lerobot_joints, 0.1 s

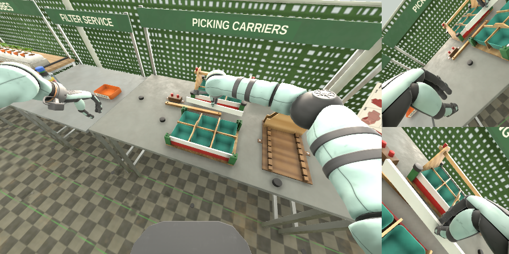R joints 90 34 -83 65 78 -82 101, 672 -115 148, 2 -4 -100, 95 -30 3, 1, tips 13 31 104, 17 46 106, 3 45 106. L joints 51 93 -39 108 107 -64 30, 503 363 240, 0 0 -100, -94 34 0, 18, tips 13 -24 105, 18 -55 105, 3 -54 105. Torso joints 253. Base. Head 0 42. Camera 137 3 577, 66 0 -75, 0 -100 0
{"right_j1.pos": 90.4, "right_j2.pos": 33.7, "right_j3.pos": -82.8, "right_j4.pos": 65.3, "right_j5.pos": 77.8, "right_j6.pos": -81.5, "right_j7.pos": 100.8, "right_grip.pos": 2, "right_thumb_x.pos": 13.3, "right_thumb_y.pos": 31.4, "right_thumb_z.pos": 104.3, "right_index_x.pos": 17.3, "right_index_y.pos": 45.5, "right_index_z.pos": 105.8, "right_middle_x.pos": 3.1, "right_middle_y.pos": 44.9, "right_middle_z.pos": 105.6, "left_j1.pos": 51.2, "left_j2.pos": 92.9, "left_j3.pos": -39.1, "left_j4.pos": 107.9, "left_j5.pos": 107.2, "left_j6.pos": -63.9, "left_j7.pos": 30.0, "left_grip.pos": 22, "left_thumb_x.pos": 12.8, "left_thumb_y.pos": -23.8, "left_thumb_z.pos": 104.6, "left_index_x.pos": 17.8, "left_index_y.pos": -54.5, "left_index_z.pos": 105.0, "left_middle_x.pos": 3.1, "left_middle_y.pos": -54.3, "left_middle_z.pos": 104.7, "t1.pos": 253.2, "forward.pos": 0.0, "left.pos": 0.0, "turn_left.pos": 0.0, "pan.pos": -0.1, "tilt.pos": 42.0}

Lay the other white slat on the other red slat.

{"right_j1.pos": 88.8, "right_j2.pos": 31.2, "right_j3.pos": -83.1, "right_j4.pos": 61.9, "right_j5.pos": 75.1, "right_j6.pos": -78.7, "right_j7.pos": 99.6, "right_grip.pos": 0, "right_thumb_x.pos": 14.7, "right_thumb_y.pos": 42.2, "right_thumb_z.pos": 100.5, "right_index_x.pos": 17.1, "right_index_y.pos": 37.3, "right_index_z.pos": 102.9, "right_middle_x.pos": 3.5, "right_middle_y.pos": 41.7, "right_middle_z.pos": 103.7, "left_j1.pos": 51.2, "left_j2.pos": 92.9, "left_j3.pos": -39.1, "left_j4.pos": 108.0, "left_j5.pos": 107.1, "left_j6.pos": -64.0, "left_j7.pos": 30.1, "left_grip.pos": 22, "left_thumb_x.pos": 12.6, "left_thumb_y.pos": -23.0, "left_thumb_z.pos": 104.5, "left_index_x.pos": 17.8, "left_index_y.pos": -54.3, "left_index_z.pos": 105.0, "left_middle_x.pos": 3.2, "left_middle_y.pos": -54.4, "left_middle_z.pos": 104.7, "t1.pos": 253.2, "forward.pos": 0.0, "left.pos": 0.0, "turn_left.pos": 0.0, "pan.pos": -0.1, "tilt.pos": 42.0}
